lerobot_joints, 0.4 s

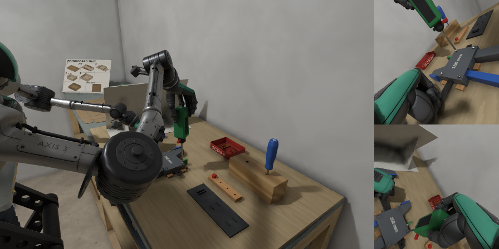R joints 64 25 -53 98 44 -83 24, 543 -25 235, 7 -6 -100, 87 50 3, 36, tips 15 20 124, 21 70 125, 4 71 125, -13 68 120, -27 66 109. L joints 32 50 -50 101 51 -33 4, 516 133 41, 22 -17 -96, -76 59 -28, 0, tips 21 -44 80, 17 -51 125, 7 -43 74, -10 -40 66, -23 -38 59. Torso joints 339. Base. Camera 190 -629 508, 49 77 -40, 84 -53 0
{"right_j1.pos": 64.0, "right_j2.pos": 25.2, "right_j3.pos": -53.2, "right_j4.pos": 98.4, "right_j5.pos": 43.9, "right_j6.pos": -82.6, "right_j7.pos": 24.4, "right_grip.pos": 37, "right_thumb_x.pos": 14.9, "right_thumb_y.pos": 19.8, "right_thumb_z.pos": 124.4, "right_index_x.pos": 20.9, "right_index_y.pos": 70.2, "right_index_z.pos": 125.3, "right_middle_x.pos": 3.6, "right_middle_y.pos": 71.2, "right_middle_z.pos": 125.1, "right_ring_x.pos": -12.8, "right_ring_y.pos": 68.5, "right_ring_z.pos": 120.4, "right_little_x.pos": -27.1, "right_little_y.pos": 66.5, "right_little_z.pos": 109.3, "left_j1.pos": 32.0, "left_j2.pos": 49.7, "left_j3.pos": -50.4, "left_j4.pos": 101.4, "left_j5.pos": 50.6, "left_j6.pos": -32.5, "left_j7.pos": 3.7, "left_grip.pos": 0, "left_thumb_x.pos": 21.3, "left_thumb_y.pos": -43.8, "left_thumb_z.pos": 80.3, "left_index_x.pos": 16.6, "left_index_y.pos": -51.1, "left_index_z.pos": 125.4, "left_middle_x.pos": 6.5, "left_middle_y.pos": -43.3, "left_middle_z.pos": 74.5, "left_ring_x.pos": -10.3, "left_ring_y.pos": -40.2, "left_ring_z.pos": 66.2, "left_little_x.pos": -22.7, "left_little_y.pos": -38.4, "left_little_z.pos": 59.5, "t1.pos": 339.4, "forward.pos": 0.0, "left.pos": 0.0, "turn_left.pos": 0.0}

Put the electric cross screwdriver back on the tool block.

{"right_j1.pos": 63.5, "right_j2.pos": 25.2, "right_j3.pos": -53.5, "right_j4.pos": 97.6, "right_j5.pos": 43.8, "right_j6.pos": -82.0, "right_j7.pos": 24.1, "right_grip.pos": 21, "right_thumb_x.pos": 15.9, "right_thumb_y.pos": 58.8, "right_thumb_z.pos": 110.4, "right_index_x.pos": 20.4, "right_index_y.pos": 50.8, "right_index_z.pos": 119.8, "right_middle_x.pos": 3.6, "right_middle_y.pos": 59.5, "right_middle_z.pos": 121.6, "right_ring_x.pos": -11.4, "right_ring_y.pos": 61.6, "right_ring_z.pos": 118.7, "right_little_x.pos": -27.1, "right_little_y.pos": 66.4, "right_little_z.pos": 109.3, "left_j1.pos": 32.2, "left_j2.pos": 49.2, "left_j3.pos": -50.9, "left_j4.pos": 100.5, "left_j5.pos": 50.9, "left_j6.pos": -32.7, "left_j7.pos": 3.1, "left_grip.pos": 0, "left_thumb_x.pos": 21.2, "left_thumb_y.pos": -43.7, "left_thumb_z.pos": 80.9, "left_index_x.pos": 15.8, "left_index_y.pos": -54.3, "left_index_z.pos": 125.5, "left_middle_x.pos": 6.6, "left_middle_y.pos": -43.3, "left_middle_z.pos": 74.4, "left_ring_x.pos": -10.4, "left_ring_y.pos": -40.2, "left_ring_z.pos": 65.9, "left_little_x.pos": -22.7, "left_little_y.pos": -38.4, "left_little_z.pos": 59.4, "t1.pos": 338.9, "forward.pos": -0.1, "left.pos": 0.1, "turn_left.pos": 0.0}
